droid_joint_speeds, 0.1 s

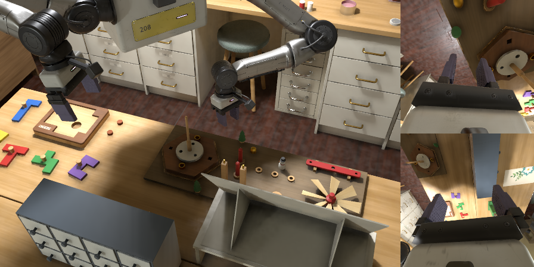R joints -7 122 16 127 -61 65 -2, 389 -343 525, 18 12 -98, 66 -75 3, 94. L joints 53 38 -108 134 -147 86 113, 253 123 127, 14 0 -99, 15 -99 2, 42. Torso joints 732. Base. Camera 1169 -419 1149, -63 30 -72, 47 88 -5

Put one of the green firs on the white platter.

[0.00, 0.00, 0.00, -0.01, 0.00, 0.00, 0.00, 0.00, -0.15, 0.21, 0.15, -0.33, 0.12, -0.25, 0.19, 0.55, 0.000, 0.000, 0.000, 0.00]
